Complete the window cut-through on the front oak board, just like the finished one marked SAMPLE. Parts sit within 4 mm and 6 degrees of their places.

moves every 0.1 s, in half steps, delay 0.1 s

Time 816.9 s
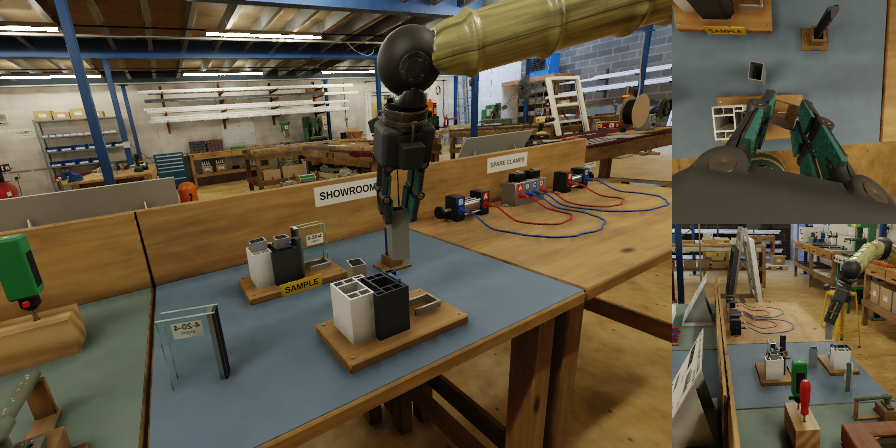C516 R522535390493594533598500522030e644466352

R463490441500466500500e494496500
R466500449498468500500e492500502
R474514463498476500500e493504504
R484524477500486500500e491508506
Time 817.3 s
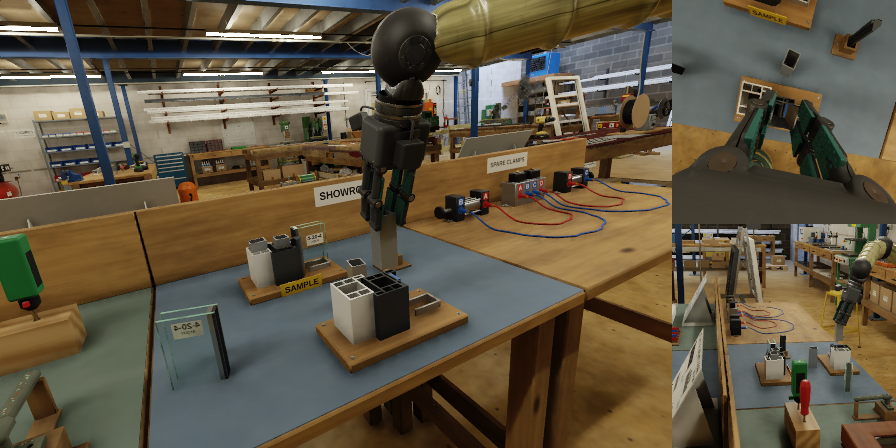C516 R515535379485594531590500543030e643465352

R493522487500494500500
R497510497
hold
R500500500
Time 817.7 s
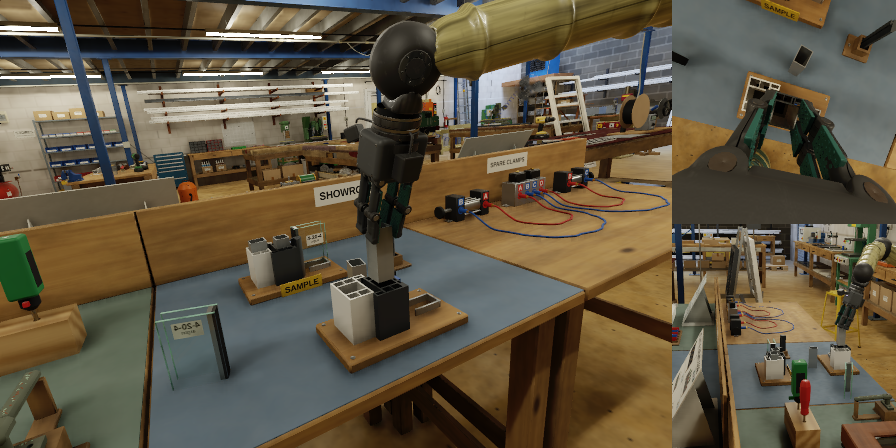C516 R514538378485594530589500546030e642466353

hold
hold
R501502498
R501506496
